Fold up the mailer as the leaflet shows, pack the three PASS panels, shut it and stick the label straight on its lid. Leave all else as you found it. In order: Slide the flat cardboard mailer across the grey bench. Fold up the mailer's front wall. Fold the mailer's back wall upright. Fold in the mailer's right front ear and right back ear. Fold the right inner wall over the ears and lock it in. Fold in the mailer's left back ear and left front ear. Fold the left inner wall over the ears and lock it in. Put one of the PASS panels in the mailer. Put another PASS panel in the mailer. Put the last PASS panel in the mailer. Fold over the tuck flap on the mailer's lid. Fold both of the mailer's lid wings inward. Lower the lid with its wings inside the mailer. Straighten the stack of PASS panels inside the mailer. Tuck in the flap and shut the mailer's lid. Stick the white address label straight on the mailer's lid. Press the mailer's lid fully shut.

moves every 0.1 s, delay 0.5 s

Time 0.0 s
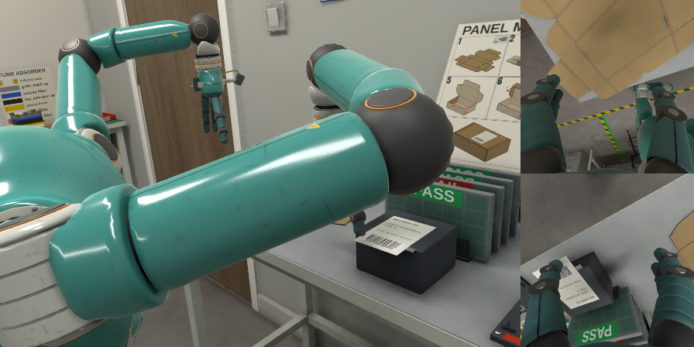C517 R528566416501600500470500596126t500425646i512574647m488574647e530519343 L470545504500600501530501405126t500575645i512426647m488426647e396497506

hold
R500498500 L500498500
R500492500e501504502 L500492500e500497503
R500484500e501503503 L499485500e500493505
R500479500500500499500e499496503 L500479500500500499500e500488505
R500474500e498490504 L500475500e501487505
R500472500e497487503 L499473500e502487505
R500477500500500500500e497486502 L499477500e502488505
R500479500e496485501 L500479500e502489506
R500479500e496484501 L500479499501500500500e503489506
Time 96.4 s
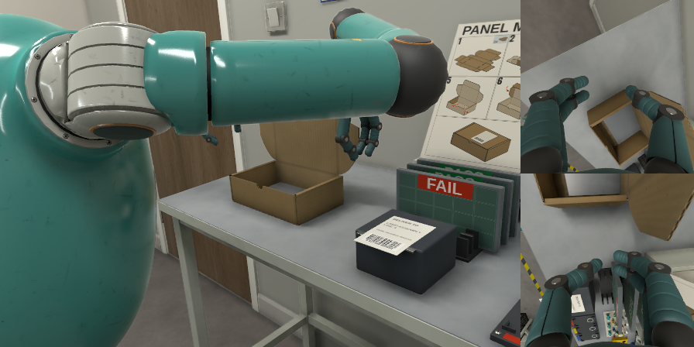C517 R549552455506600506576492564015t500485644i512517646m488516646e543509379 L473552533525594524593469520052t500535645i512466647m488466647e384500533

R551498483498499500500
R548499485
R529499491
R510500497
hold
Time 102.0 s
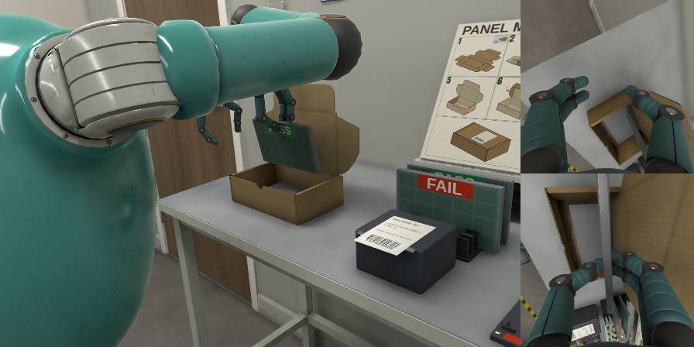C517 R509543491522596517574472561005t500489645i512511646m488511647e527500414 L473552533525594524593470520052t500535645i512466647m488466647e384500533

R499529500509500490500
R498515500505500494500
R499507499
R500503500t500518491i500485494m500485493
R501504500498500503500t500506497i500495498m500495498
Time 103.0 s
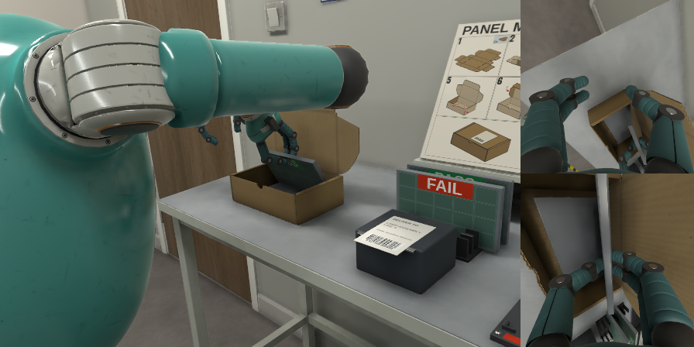C517 R512563493543584534566445551005t500489645i512511647m488511647e528511411 L472552533525594524593469520052t500535645i512466647m488466647e384500533

R499517499491500513500t500487500i500515500m500515500
R499516499492500510500t500493500i500510500m500509500
R499517499493499508500t500487499i500514500m500514500
R499516500495499508500i500505500m500505500
R500516501496500506500t500484499i500510500m500511500
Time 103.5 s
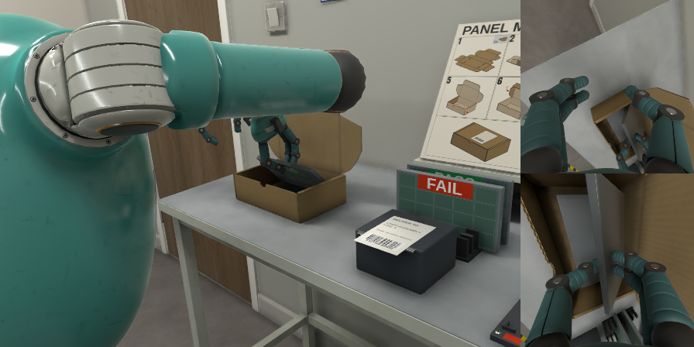C517 R511569492527594521574466558013t500483645i512514646m488514646e527513413 L472552533525594524593470520052t500535645i512466647m488466647e384500533

R501514501497500504500t500489499i500505500m500506500
R500513500497500503500t500484498i500514500m500514500
R500509500498500503500t500480498i500523500m500523500
R497505498t500478498i500520500m500519500
R496501497t500483498i500510500m500510500e502498499
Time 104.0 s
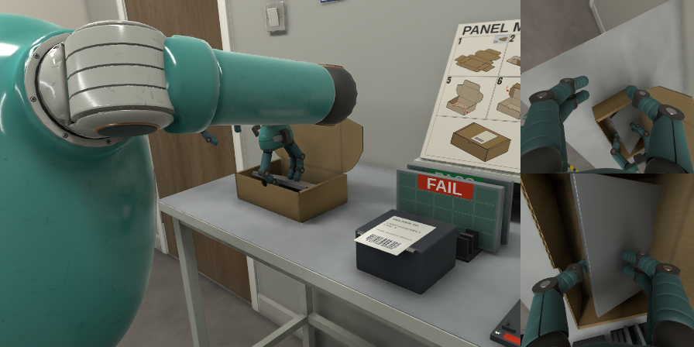C517 R510577492512599509578485561048t500464645i512529646m488529646e524518415 L472552533525594524593469520052t500535645i512466647m488466647e384500533

Rt500491499m500501500
Rt500498500m500499500
Rt500502501
Rt500505502
R499497499t500506502
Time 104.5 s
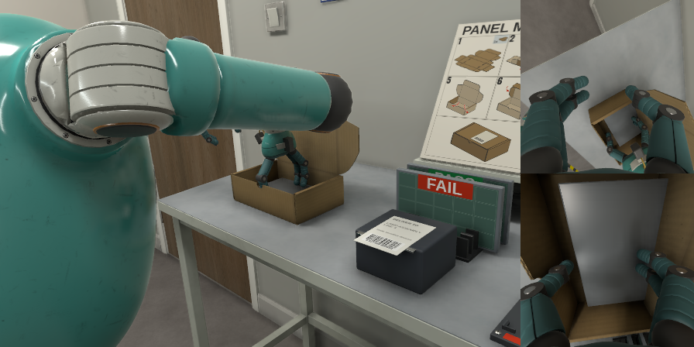C517 R509582491508599506578490562098t500437643i512552647m488552647e523520415 L473552533525594524593470520052t500535645i512466647m488466647e384500533

R499486499t500508502
R499472498t500507501i500496500m500496500
R500462497t500514501i500488500m500488500
R503458493t500512500i500488500m500488500
R512465482t500510500i500488500m500488500
R521477470t500506500i500488500m500488500e522487472
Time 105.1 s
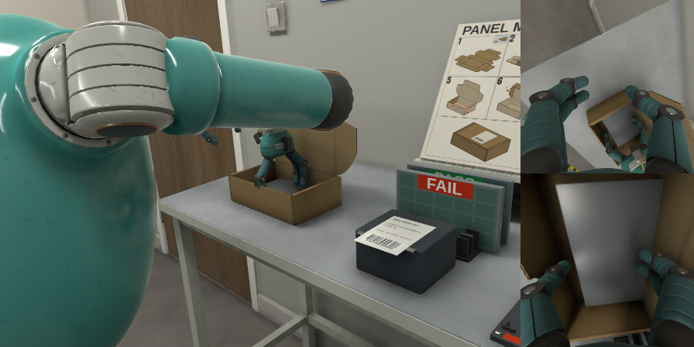C517 R509581491508599507578490562095t500439644i512552647m488551647e523519415 L472552533525594524593470520052t500535645i512466647m488466647e384500533

R527484462t500505500i500488500m500488500
R528485460t500506500i500488500m500488500
R528487460t500511500i500488500m500488500
R529488461t500512500i500489500m500489500
R533490465499500500500t500512500i500495500m500495500
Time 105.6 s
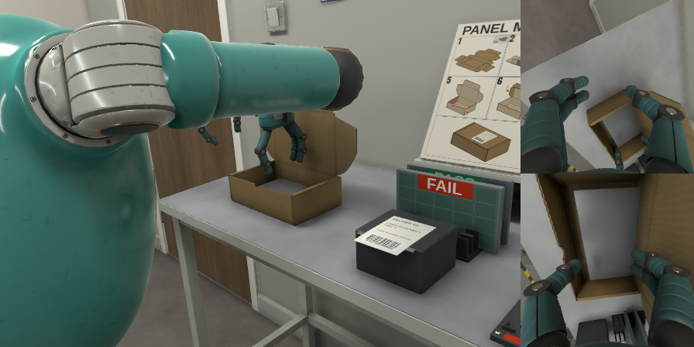C517 R511562487508599507578489562068t500455645i512540647m488540647e528510412 L472552533526594524593469520052t500535645i512466647m488466647e384500533

R537493469t500512500i500495500m500496500
R541496474499499501500t500502499i500497499e508492470
R544497476498499501500t500509497i500490497m500490497
R545497477498499501500t500503500i500499500m500499500
R545498478499499501500t500510498i500494498m500494498
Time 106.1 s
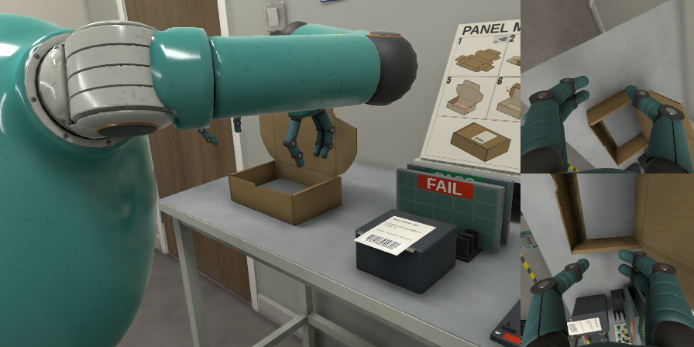C517 R526555466508599507578489561039t500467646i512523647m488522647e540507390 L472552533526594524593469520052t500535645i512466647m488466647e384500533

R546499478499499501500t500499501i500504501m500504501
R546498477499499501500t500502500i500499500m500499500
R545498477499499501500t500499501i500504501m500504501
R545498477499499501500t500500501i500503501
R545498478499499501500
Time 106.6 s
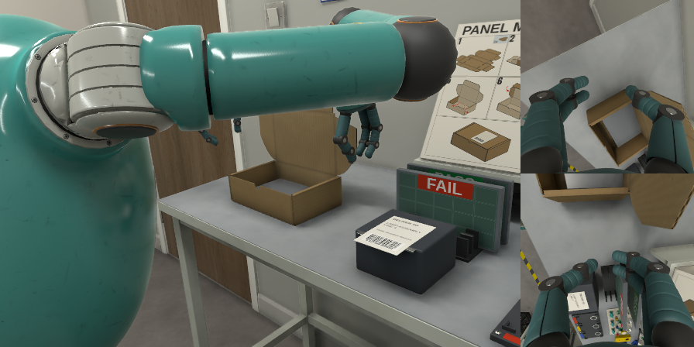C517 R549552451506600505577492563018t500479644i512514645m488514645e544504375 L472552533525594524593470520052t500535645i512466647m488466647e384500533

R542498480
R526499487
hold
R501500500
R500500501499500500500
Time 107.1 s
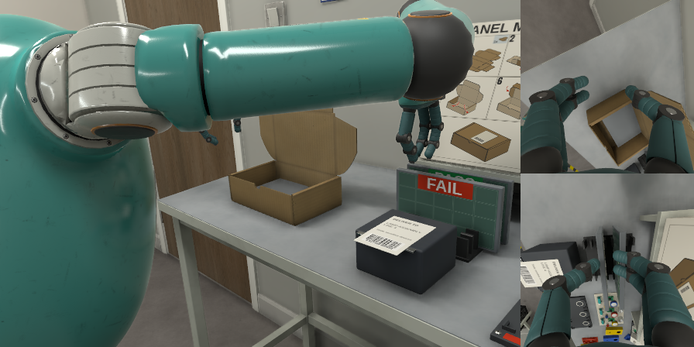C517 R574551439503600503576495564019t500481645i512517646m488517646e545502368 L472552533525594524593469520052t500535645i512466647m488466647e384500533

hold
R500500500500500500500
hold
hold
R500509501e500500500
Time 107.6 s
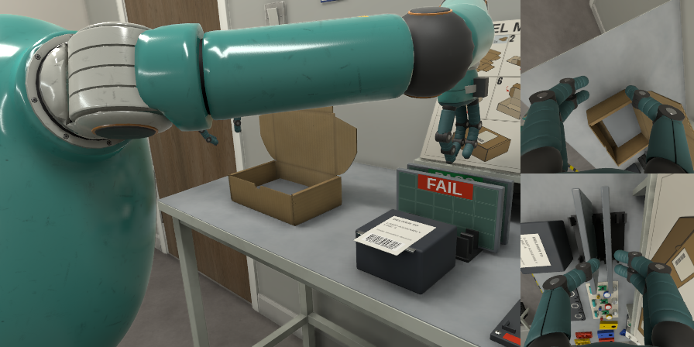C517 R585550433503600503576496565020t500481645i512518646m488518646e545502369 L472552533525594524593470520052t500535645i512466647m488466647e384500533

R501519501
R501522501
R501522501t500504500i500496500m500497500
R500517500t500505500i500495500m500496500
R499511499t500505500
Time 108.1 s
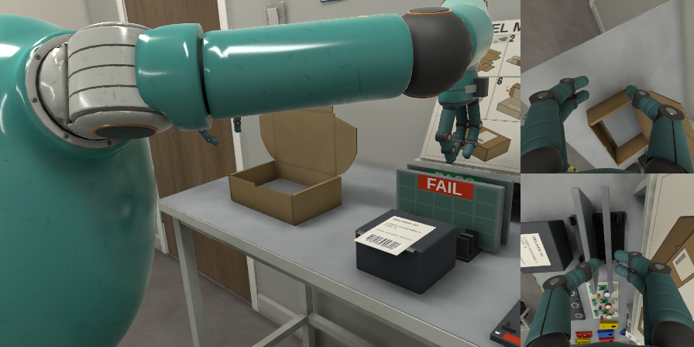C517 R585551433503600502576497565020t500481645i512518646m488518646e545502369 L472552533525594524593469520052t500535645i512466647m488466647e384500533

R499505499t500505500i500495500m500496500
Rt500505500i500495500m500496500
Rt500502500i500499500m500496500
Rt500504498i500497498m500498499
R500498500t500513494i500489495m500491496
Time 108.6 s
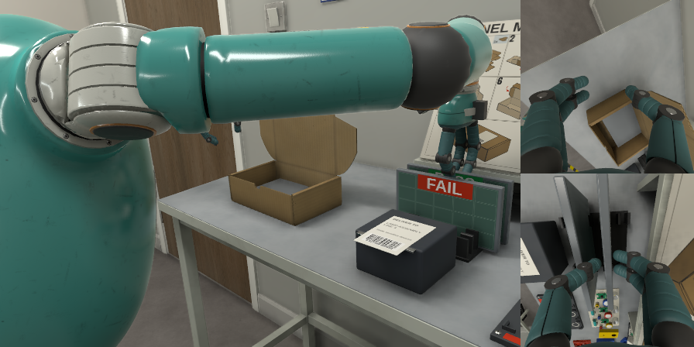C517 R586561434503600502576497565013t500485645i512515647m488515646e545506369 L473552533525594524593470520052t500535645i512466647m488466647e384500533

R500483500t500521488i500482492m500484492
R500465500t500524487i500480491m500482492
R500452500
R500448500
R500448500m500482492
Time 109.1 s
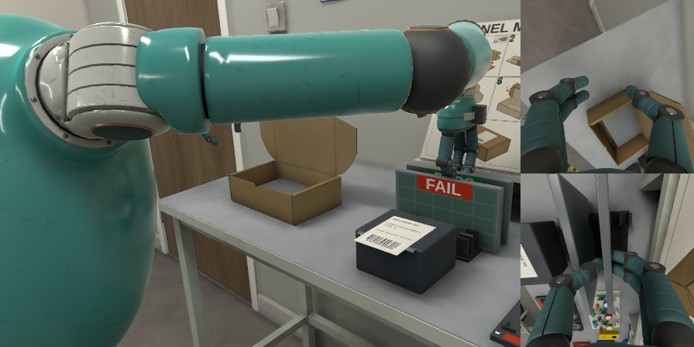C517 R585562433502600502576497565007t500488645i512512646m488513646e545506369 L472552533525594524593470520052t500535645i512466647m488466647e384500533

R499449501t500522488
R494455501e496476504
R486463501500501499500
R471481501501501498500
R456497502502501497500
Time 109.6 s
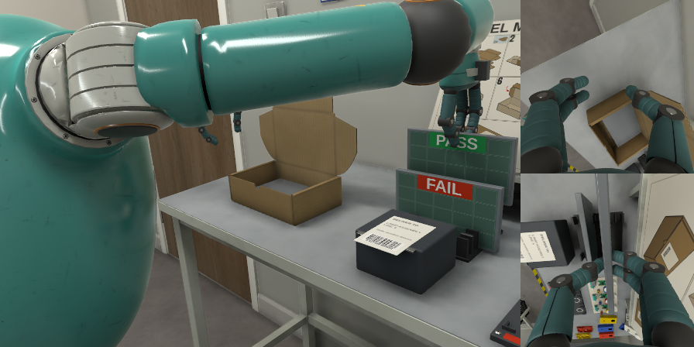C517 R586538433503600502576496565005t500490645i512511646m488512646e545496371 L473552533525594524593469520052t500535645i512466647m488466647e384500533

R450505504502502497500
R450506507502502498500
R455508516502501498500
R460509526503501498500
R463511533502501498500e500503523
